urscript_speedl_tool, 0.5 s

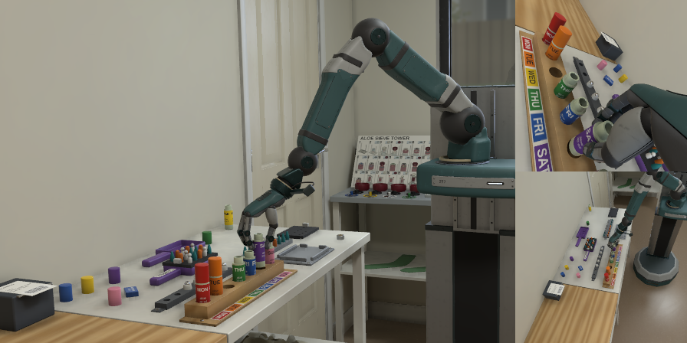R -13 392 1693, -6 100 -2, -97 -7 -24, 22, tips 15 26 124, 21 64 126, 4 63 125. Base. Camera 487, 0 12 99, 100 4 0

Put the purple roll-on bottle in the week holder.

speedl(in_tool([-0.001, -0.003, 0.053, 0.02, 0.00, 0.00]), a=5)
rq_move(237)
set_thumb([0.000, 0.000, 0.000])
set_index([0.000, 0.000, 0.000])
set_middle([0.000, 0.000, 0.000])
set_base([0.000, 0.000, 0.000])
